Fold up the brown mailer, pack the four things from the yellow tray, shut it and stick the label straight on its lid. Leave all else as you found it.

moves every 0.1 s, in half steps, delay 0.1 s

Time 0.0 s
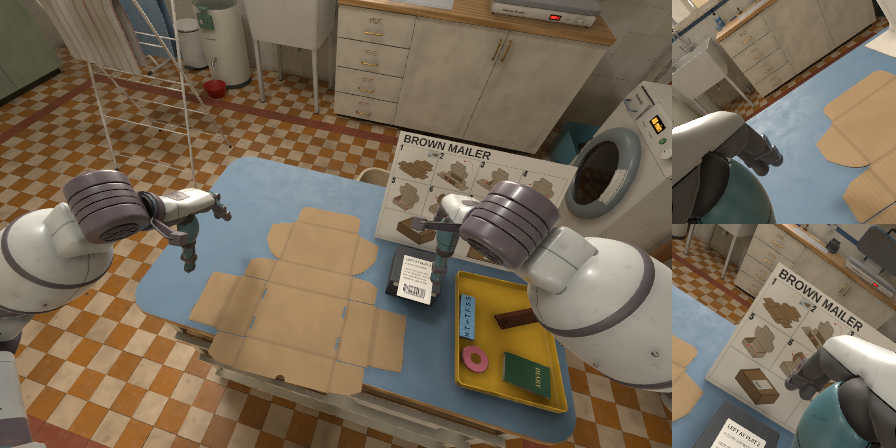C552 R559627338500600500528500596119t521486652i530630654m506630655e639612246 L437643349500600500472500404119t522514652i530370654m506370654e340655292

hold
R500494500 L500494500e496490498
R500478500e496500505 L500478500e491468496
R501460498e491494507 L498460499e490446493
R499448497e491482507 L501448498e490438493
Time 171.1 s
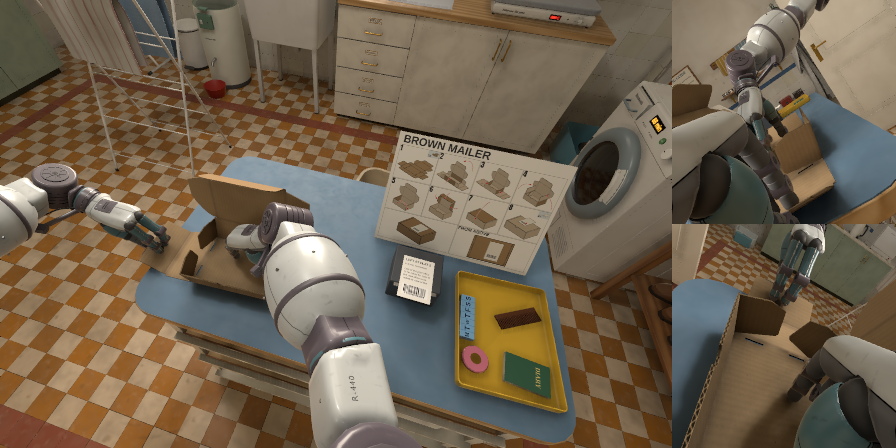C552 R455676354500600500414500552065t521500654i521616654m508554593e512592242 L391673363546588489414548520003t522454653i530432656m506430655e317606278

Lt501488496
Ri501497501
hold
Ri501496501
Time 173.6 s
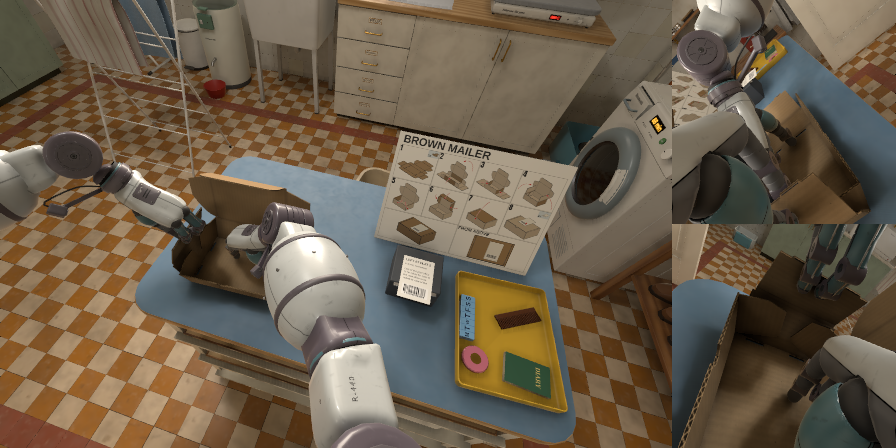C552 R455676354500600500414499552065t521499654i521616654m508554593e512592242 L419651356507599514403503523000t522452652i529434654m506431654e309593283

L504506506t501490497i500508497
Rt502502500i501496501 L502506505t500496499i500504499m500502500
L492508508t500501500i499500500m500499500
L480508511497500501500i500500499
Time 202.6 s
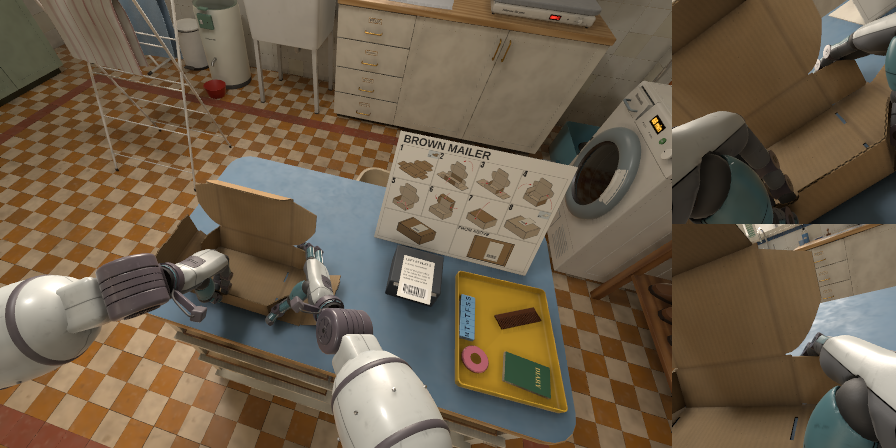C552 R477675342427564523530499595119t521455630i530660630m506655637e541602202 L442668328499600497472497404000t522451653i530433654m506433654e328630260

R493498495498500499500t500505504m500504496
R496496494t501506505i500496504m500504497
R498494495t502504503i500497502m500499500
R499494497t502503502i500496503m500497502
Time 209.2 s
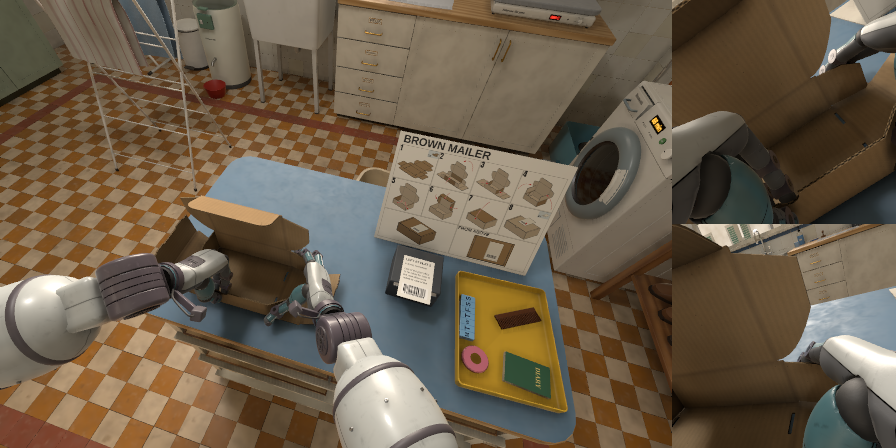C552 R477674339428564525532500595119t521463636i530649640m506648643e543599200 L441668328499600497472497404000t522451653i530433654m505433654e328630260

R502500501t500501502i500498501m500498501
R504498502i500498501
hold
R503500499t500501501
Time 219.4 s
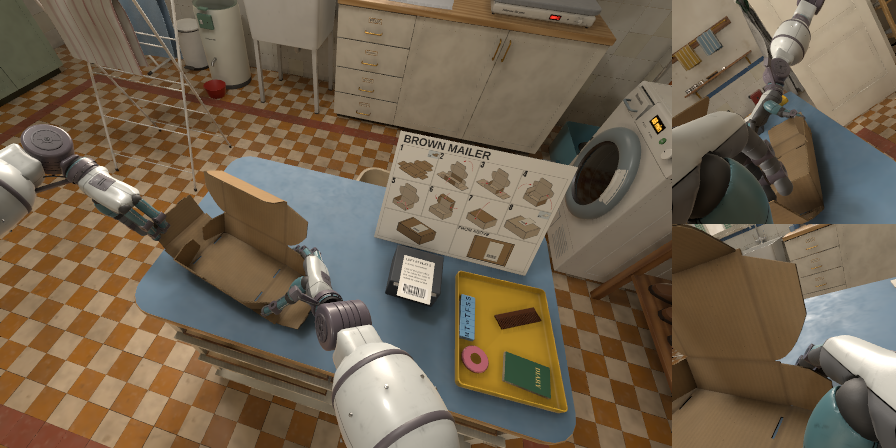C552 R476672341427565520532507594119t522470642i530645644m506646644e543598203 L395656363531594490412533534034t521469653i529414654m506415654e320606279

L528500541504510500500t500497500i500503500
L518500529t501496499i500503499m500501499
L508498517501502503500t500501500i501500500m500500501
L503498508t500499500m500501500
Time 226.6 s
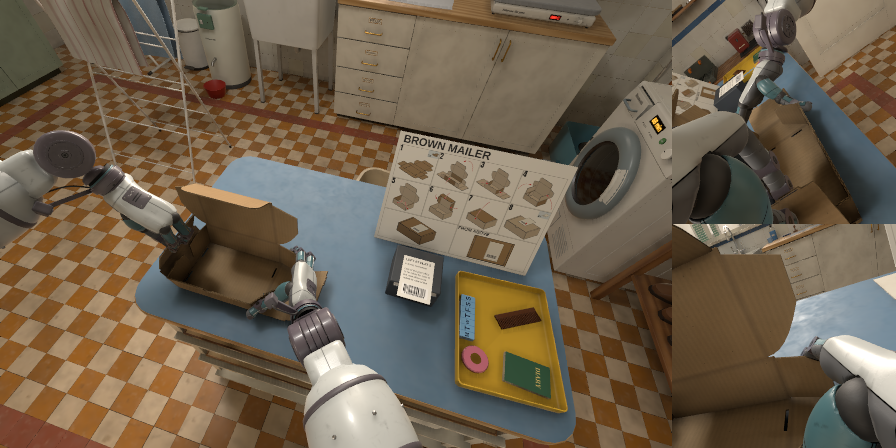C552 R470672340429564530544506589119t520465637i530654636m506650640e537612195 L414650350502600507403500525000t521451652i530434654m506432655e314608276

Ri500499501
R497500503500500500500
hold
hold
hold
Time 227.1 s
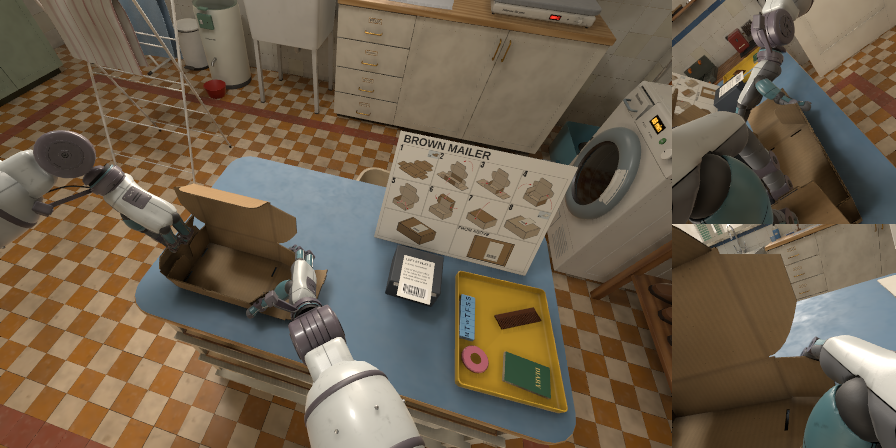C552 R470672340429564529543507590119t520465637i530653636m506650640e537611197 L414650350502600507403500525000t522451652i530434654m506432655e314608276

R510506498501496498500t501500500m500501500
R522510494502492494500t501496498i500502498m500505497 L503506499
R533512495505490493500t501492494i500505495m500509493
R531510494504488495500t501491493i500506494m500509492 Lt505479492
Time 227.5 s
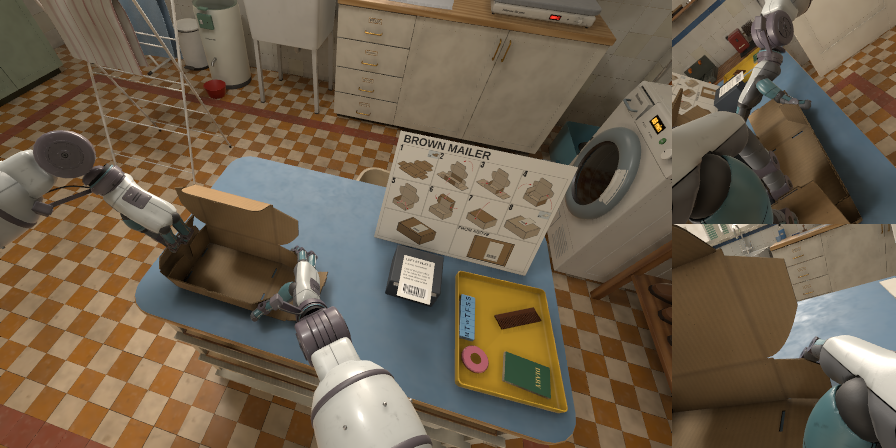C552 R472673340430565527540504592119t521463636i530654635m506653638e539608197 L414651350502600507403500525000t522451652i530434654m506432655e314608276

R531510494504488495500i500504497m500505495 L503508499
R530508496504490495500t501497498i500502499e524440526
R519508495e515458520 L503508499
R511502500501498498500 L503508499
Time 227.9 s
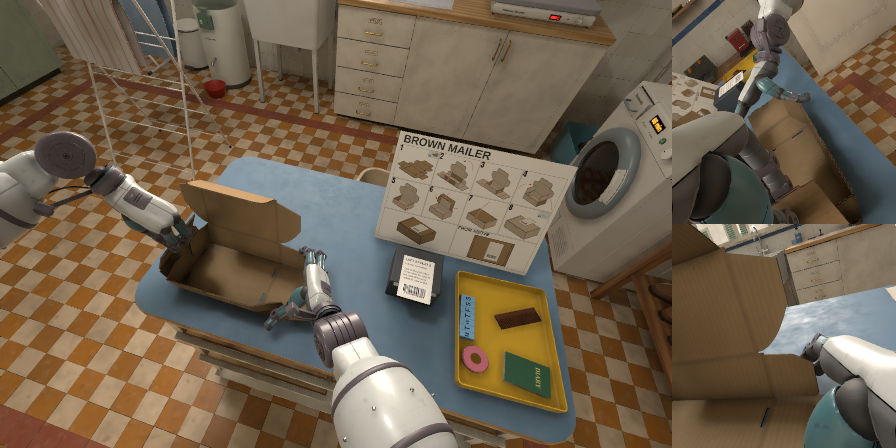C552 R478675338430567525533500595119t521456630i530660631m506660632e544598201 L414651350502600507403500525000t522451652i530434654m506432655e314608276

hold
hold
hold
hold
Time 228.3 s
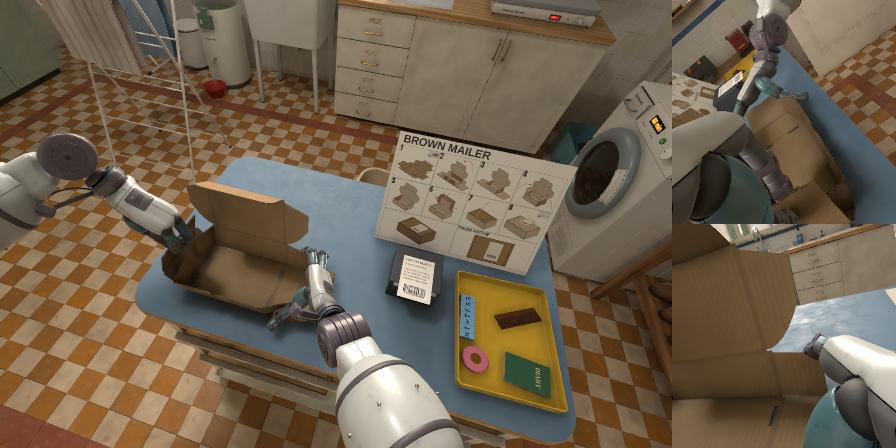C552 R479675338430567524532499595119t522456630i530660630m506660632e545595202 L415651350502600507403500525000t522451652i530434654m506433655e314608275

L497502501500500500500t503484495i499510496m500510495
L495502502t501495499i500504499m500504499
L492502503t500501500i500499500m500499500
L489502504
L492502503m500499499
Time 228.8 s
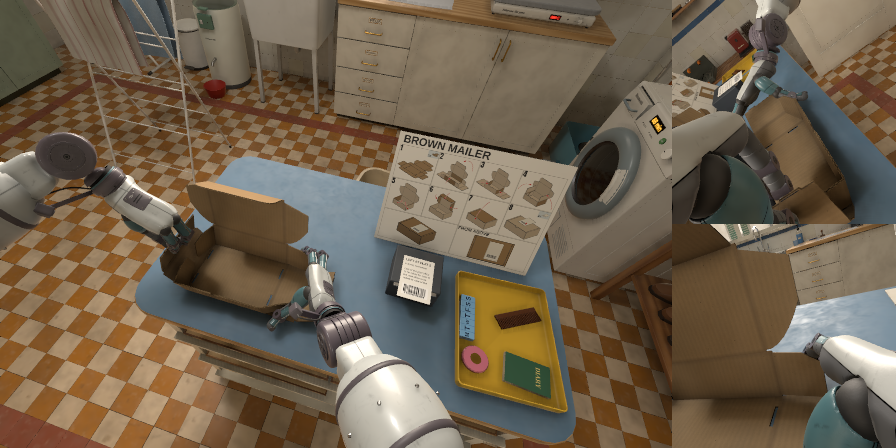C552 R479675338430567524532499595119t522456630i530660630m506660632e545595202 L414651350502600507403500525000t522453653i530433655m506432656e314608275

L495498502t500500499i500499500m500499500
L497492501t500502500i500497500m500497500
L497484501t500508500i500490500m500492500
L497474501t500512501i500488500m500490500
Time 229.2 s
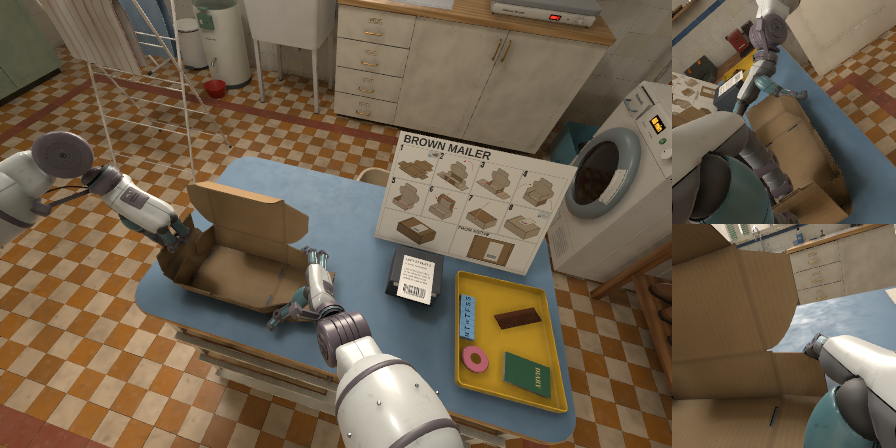C552 R479675338430567524532499595119t522456630i530660630m506660632e545595202 L412651351502600507403501525003t522454652i530431655m506430655e313608275

L500462500t500513501i500488500m500489500
L503452499t500512501i500489500m500489500
L506448496500498500500t500511500i500490500m500489499
L522464490505492498500t500511500i500489500m500489500e492490503
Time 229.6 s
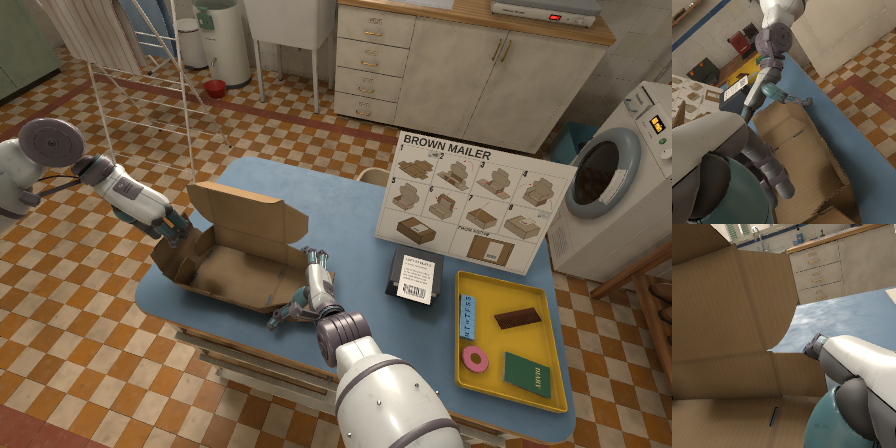C552 R479675338430567524532499595119t522456630i530660630m506660632e545595202 L412643351502600507403501525032t522469653i530417655m506417655e312605277

L543480482511486496500t500512500i500489500m500489500
L565492471514480493500t500512500i500489500m500489500
L578496466517474492500i500492500m500492500
L583518464516466489500t500504500
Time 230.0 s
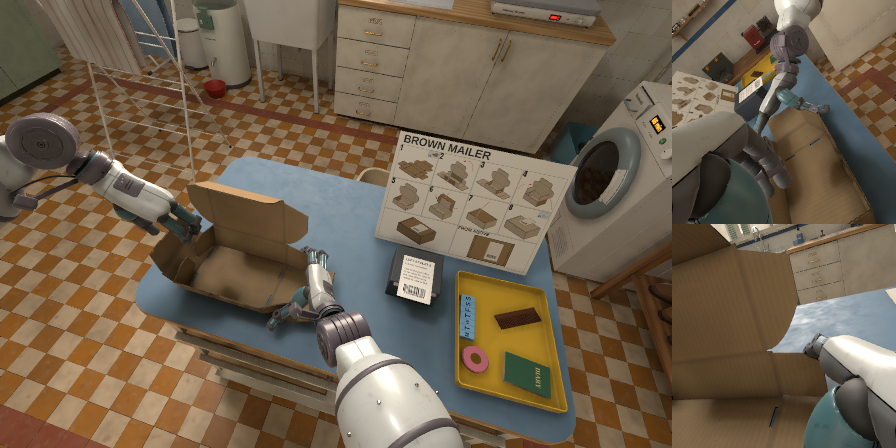C552 R479675338430567524532499595119t522456630i530660630m506660632e545595202 L418638348503599512402501518057t522481653i530404655m506404655e311606276

L579542469516462487500t500501500
L560574478512468488500
R500500500 L540588489508478491500
L520598504497488497500
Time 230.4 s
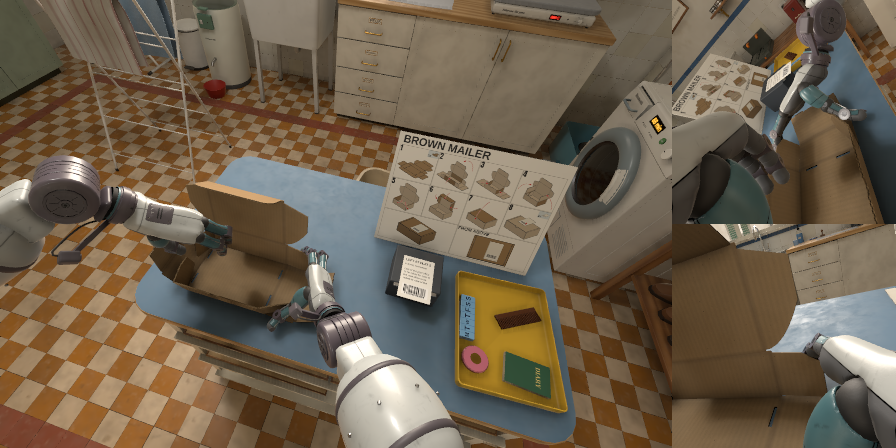C552 R479675338430567524532499595119t522456630i530660630m506660632e545595202 L436645342506597524401508492069t521487653i530398655m506398655e315616269

L510600513486496503500
L505594519478500506500
L507586518475500507500
L505572518480500506500
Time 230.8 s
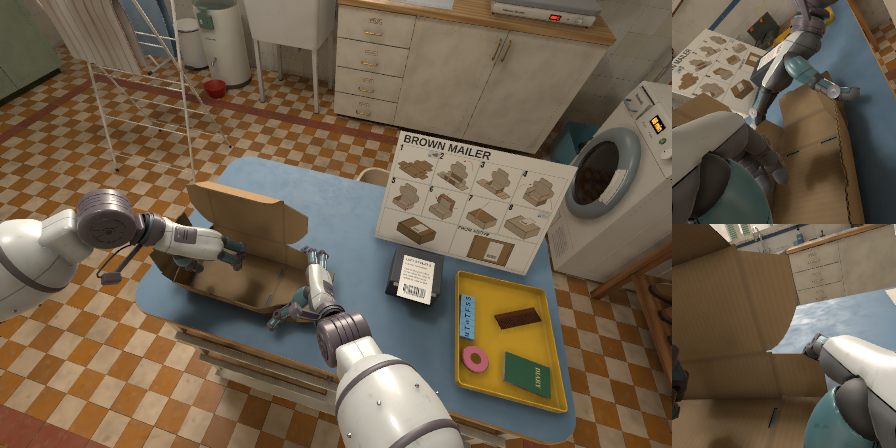C552 R479675338430567524532499595119t522456630i530660630m506660632e545595202 L439665343505599516401507487069t521487653i530398655m506398655e321621266

L504558515483500504500
L502546510486500503500
L501534507489500504500
L500532504t499499500
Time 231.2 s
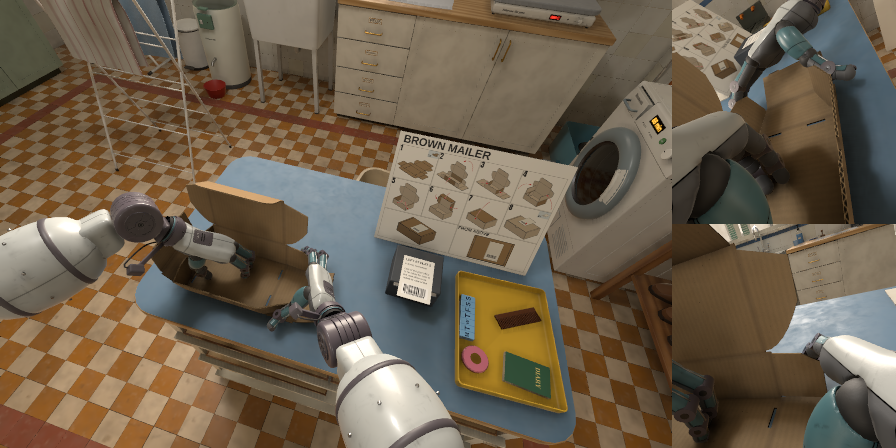C552 R479675338430567524532499595119t522456630i530660630m506660632e545595202 L440676346501600502401502486069t522488653i530398655m506398655e330621269

Lt499497500
Lm500498500
L496530500t499496500i499498500
Lt499495501
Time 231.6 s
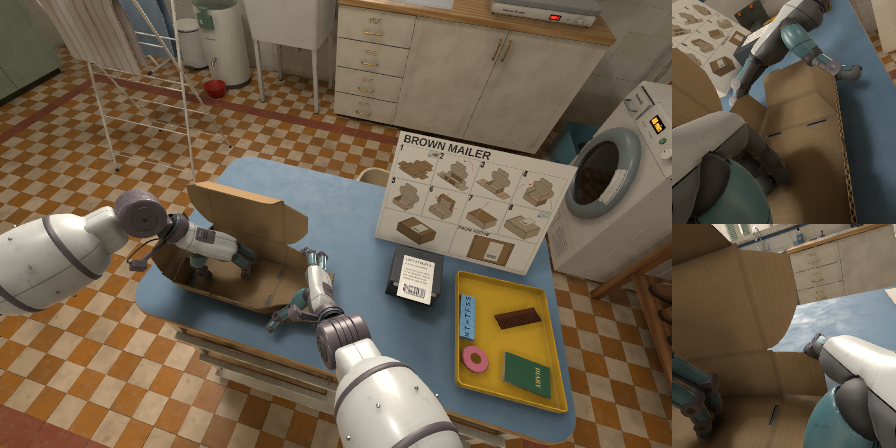C552 R479675337430567524532499595119t522456630i530660630m506660632e545595202 L440676347501600500401501486070t522489653i530399654m506399654e332620270

Rt500504502m500497503 Li499498501m500497501
R504496506t500507506m500493506 Lt499495500i499498501
R506494507500498500500t500509509m500490509 Lt499494500i499497501
R506492507t500511509m500489509
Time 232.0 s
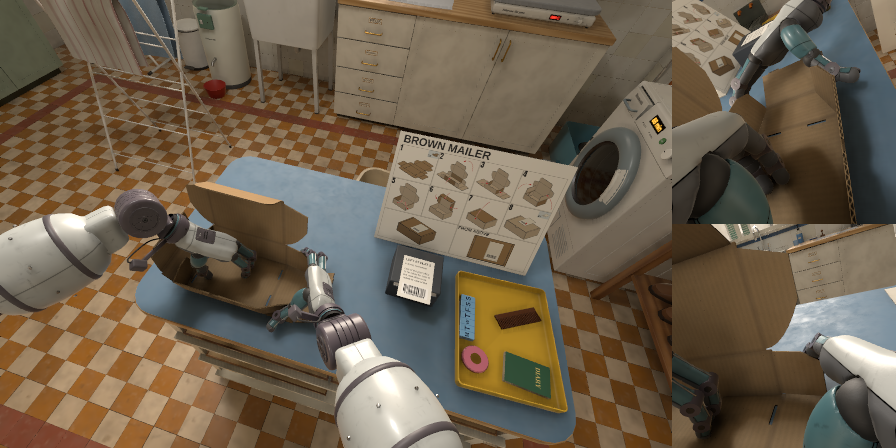C552 R479675337430567524532499595119t521459633i530660630m506657635e545595202 L440676346500600500401501486070t522488654i530399654m506398654e332620270

R507492509500498500500t500511508m500489509 Lt499494500
R504496506t500509506m500489508
R505492509500498500500m500489508 Lt498494500
R504494506m500489507e504496500 Lt498493500
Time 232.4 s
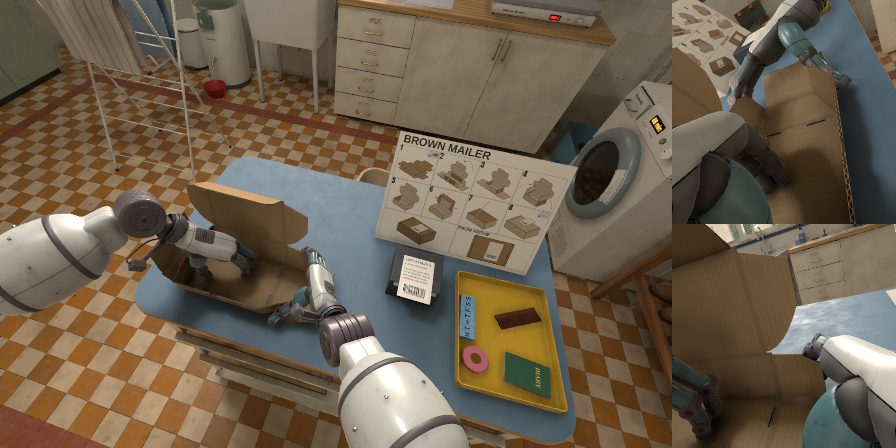C552 R480674338430567524531499595119t521472643i530660630m506643647e546591204 L440676346501600500401501486070t522488653i530398655m506397654e332620270

R506492507500498500500t500502501m500502499e502502494
R505492504t500502501e500508489 Li500497500m499499501
R504490506500498500500t500503502e501506492
R502496505t500504503 Lt498492499i500497500
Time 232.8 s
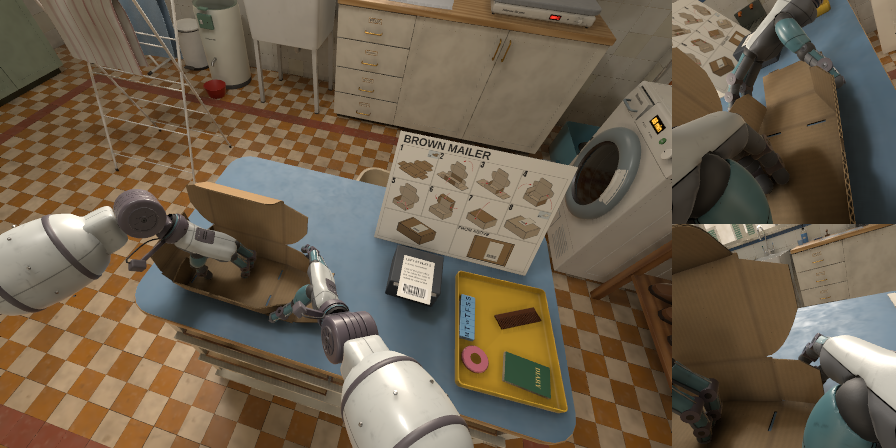C552 R480672338430567523530499595119t521476646i530660631m505640649e547591203 L440676346501600500401501486070t522488653i530398655m506397654e332620270

R502500505t500504503
Li500496500m500499501
R502498505t500501500
R502500505t500503501 Lt499493500
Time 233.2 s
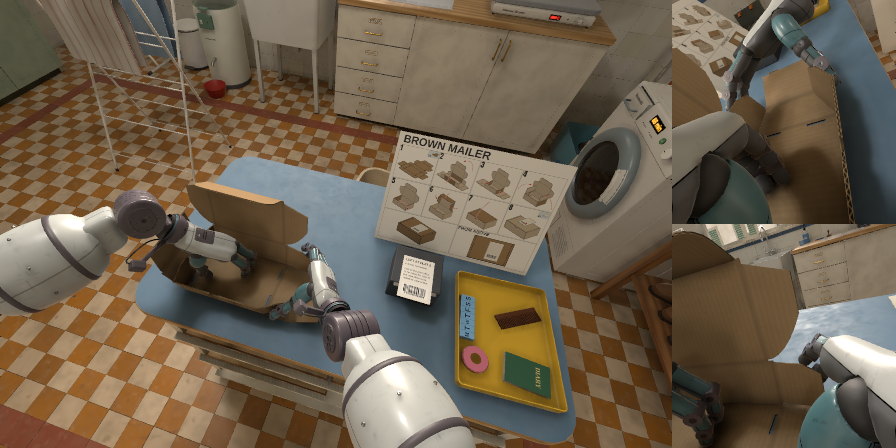C552 R480671338430567522529499596119t521480649i530660631m505642648e547592203 L440676346501600501401501486068t521486653i530398654m506397654e332621270

R502498505t500506503
Rt500509504
R502500505t500511503
Rt501503501i500498502m500497501 Li500496501
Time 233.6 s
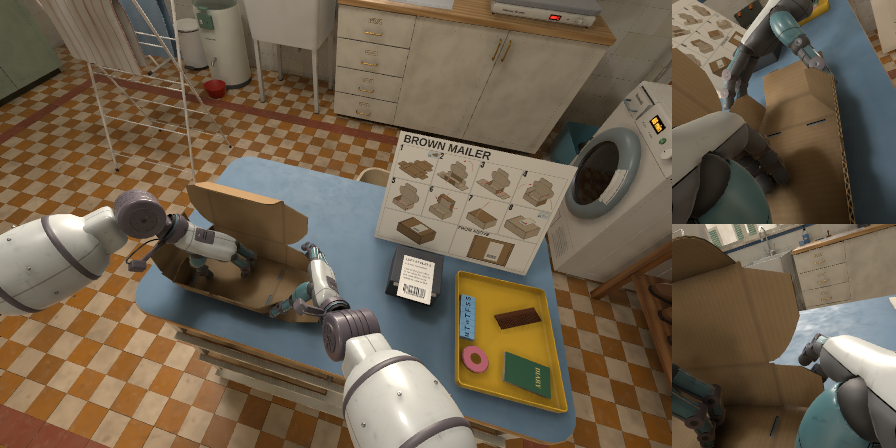C552 R480670338429567522529499596119t521486652i530660631m505642648e547591202 L440676346501600501401501486068t521486653i530398654m506397654e332621270

Rt501509502i499493504m500493501
Rt501518504i499489506m500490502 Lt499494500
Rt501522504i499489506m500491502 Lm499499501
Rm500493502
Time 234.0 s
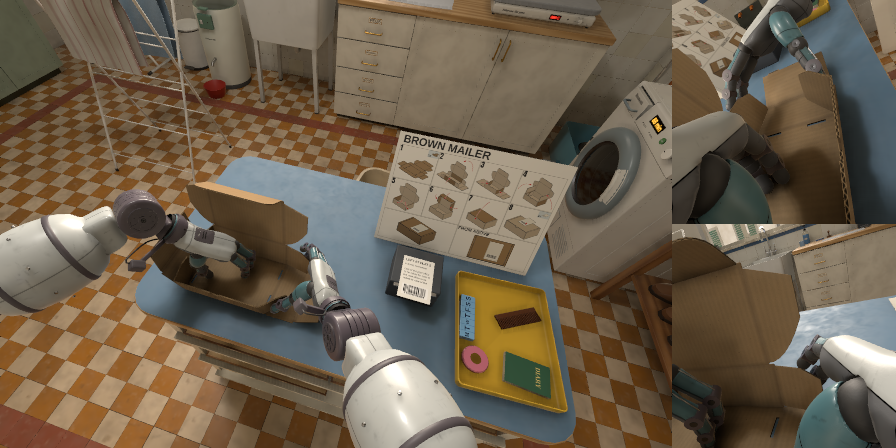C552 R480670338430567522529499596119t521496654i529653635m505637649e547591202 L440676346501600501401501486067t521485653i530398655m506397655e332621270

Rt501511501i500493504m500491503 Lt499495501i500496500
Rt501510501i500494504m500494503
Rt501509501i500495503 Lt499496500
Rt501507500i500496503m500496502 L499532502499498502500
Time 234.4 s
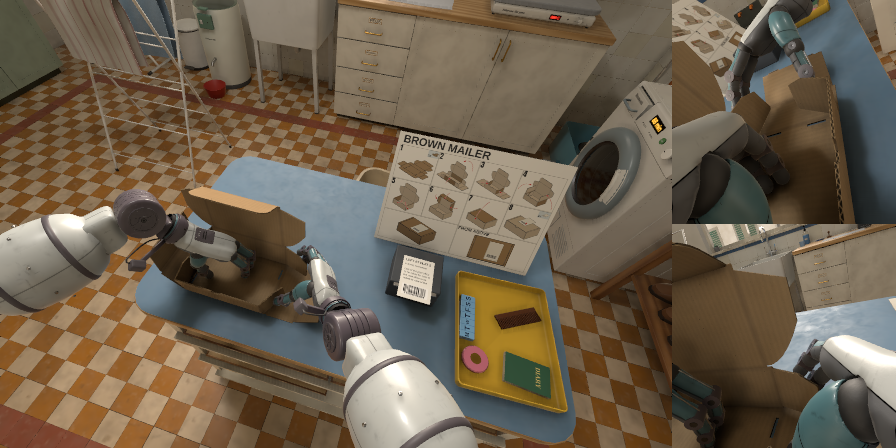C552 R481670338430567522529499596105t521512657i529644640m506630651e547591202 L440676346501600501401501486067t521485654i530398655m506397655e332620270

R500504504t501507499i500495504m500493502 Lm499499500
Rt501506498i500495503 Lt500496500i500495500
R500504504t501505498i500495503m500494502
Rt501505498i500495503m500494502 Li499494500
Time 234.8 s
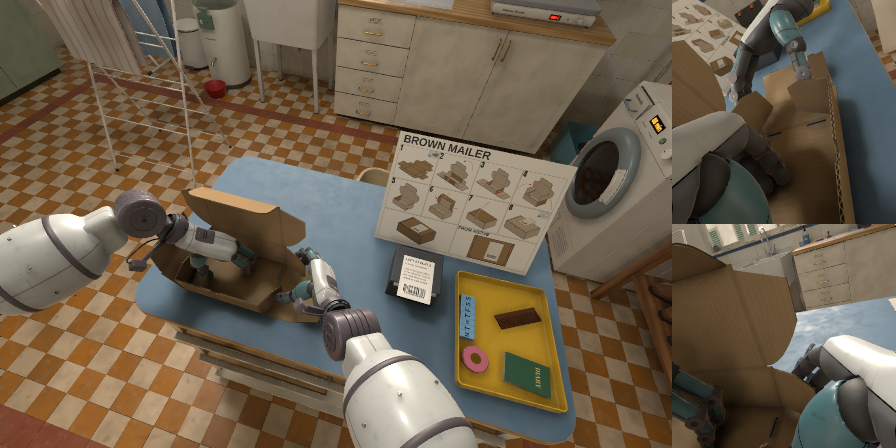C552 R481670338430567522529499596089t521521656i529637645m506625654e547591202 L440676346501600500401501486067t521486653i530399655m506398654e332621270

Rt501506498i500493504m500492501
Rt501515495i500485508m500482499
Ri500484508
Rt501512496i501484507m501486498 Lt500497500
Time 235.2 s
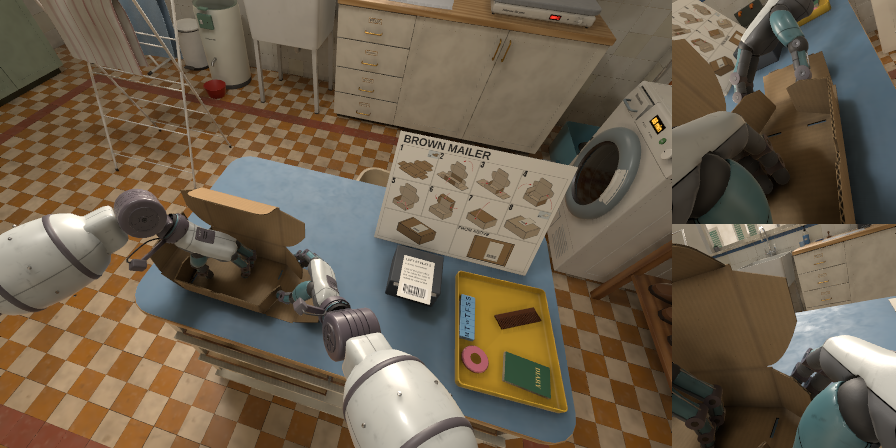C552 R480670338430567522529499596078t522527654i529630649m505620655e547591202 L440676346501600500401501486067t521486653i530399655m505398654e332620270

Rt501509498i501484503m501487499 Li499494500m500499501
Rt500500501i501492501m500492500
Rt500493502i500499499m500497500
Rt500491503m500499501
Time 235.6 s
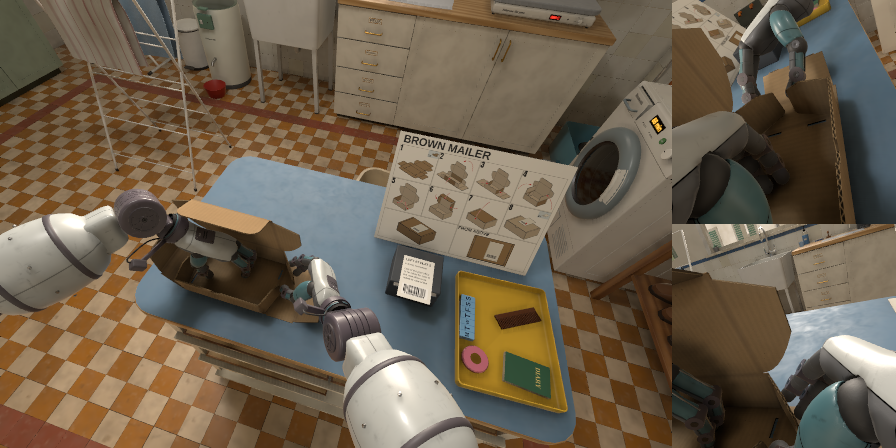C552 R481670338430567522530499596043t522541650i529612656m506598654e547591202 L440676347501600500401501486068t521486653i530398655m505398654e332620270

hold
Rt500496501i501501499 Lm500498501
Rt500497500i501502499m500501500
Rt500497500
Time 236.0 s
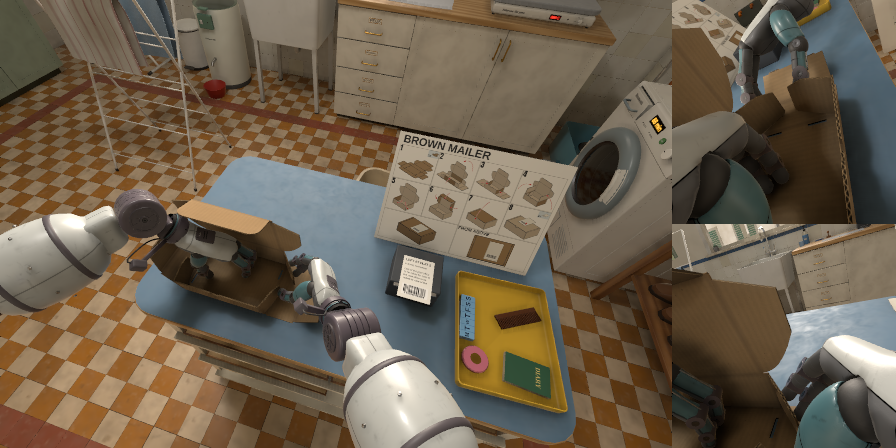C552 R481670338430567522530499596053t521533653i529614655m506597654e547591202 L440676347501600500401501486068t521486653i530397655m506398654e332620270

R497506503t500494501i500499500m500502500
R490506502t500486501i500496500m500506500
R483506504t500479500i500494500m500510500
R476508505t501481500i500494500e493506506
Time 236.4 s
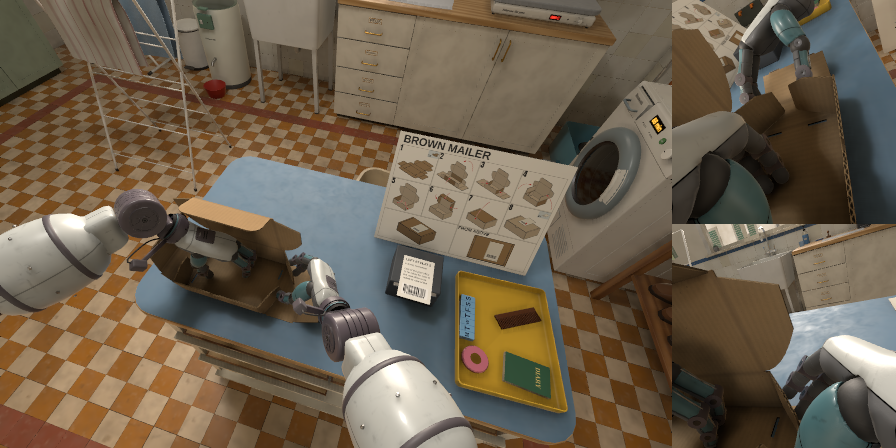C552 R480670338430567522530499596063t521525653i530615655m506601654e547591202 L440676347501600500401501486068t521486653i530397655m506398654e332620270

R473508506t501485499i500494500m500505500 Lt500497499i500496499
R473508508t502491499
R479510508t502494499i501495500
Rt503497500 Lt500496500i500499500m500497501
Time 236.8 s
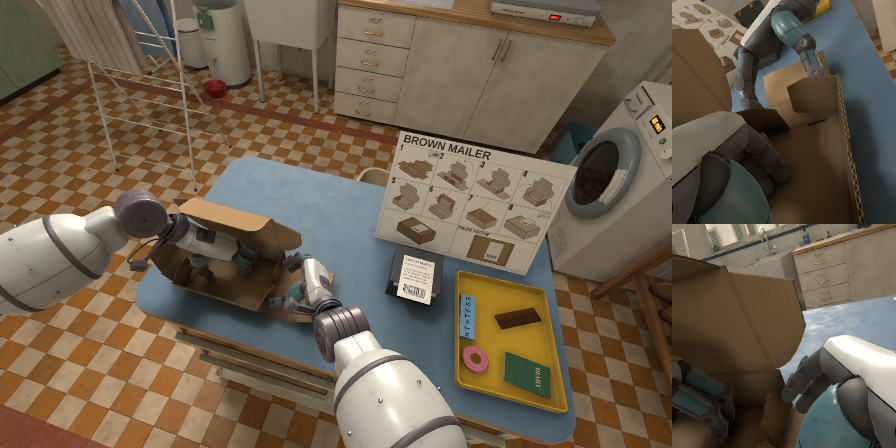C552 R476670338430567523530499595085t520504653i529610654m506609654e546593203 L440677347501600501401501486070t521487653i530395654m506399654e332620270

Rt503499501 Li500500501
Rt503501501i501499501 Lt500495501i500501501m500496502
R497504503t503502501 Li500502501m499496502
Rt502503501i500500501 Li500503501
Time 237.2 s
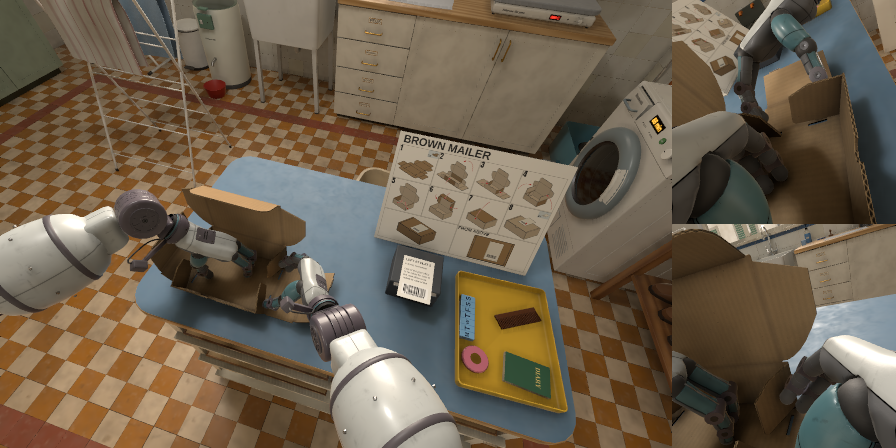C552 R475671339430567522529499596086t521502653i530607654m506609654e545594204 L440676347501600501401501486071t522487653i530394654m506398654e332621270

Rt501502500 Li500504500
Rt501506501i500499500m500498500
R497506507t501511500i500493499m500496499 Lt500496500i500501500m500498501
R490508509t501520500i500488499m500493499 Lt500493500i500503500m500501500
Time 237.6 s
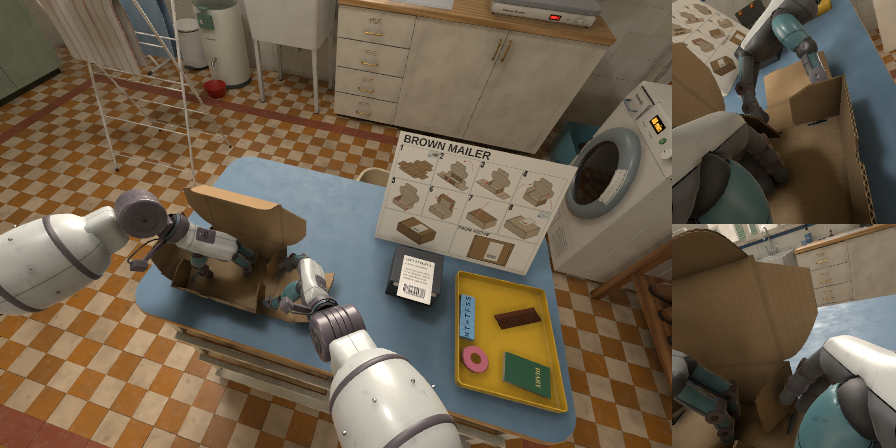C552 R475670338430567522529499596083t521505653i530607655m506609654e545594203 L440676347501600501401501486070t521487653i530395655m506399654e332620270

R480508511t502525498i500483498m500491499 Lt500492500i500504500
R472510514t502521497m500491500
R469508517t501507499i500498500m500496500 Lt500493500i500503500
R469510515t500494500i500506501m500501500
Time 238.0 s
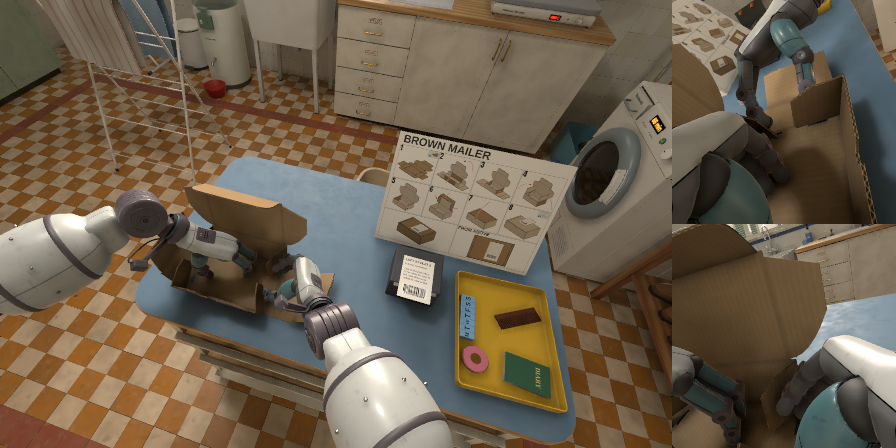C552 R471671340429567522529499596043t522531652i530589653m506599653e543597204 L441676347500600500401501486070t521487653i530395654m506399654e332620270

R474508515t500488501i500509501m500504500
R477508512t500489502i500508501m500504501 Lt500494500
R481508509t500491501i500506501m500503501 Li500502500
R488506508t500493500i500504500
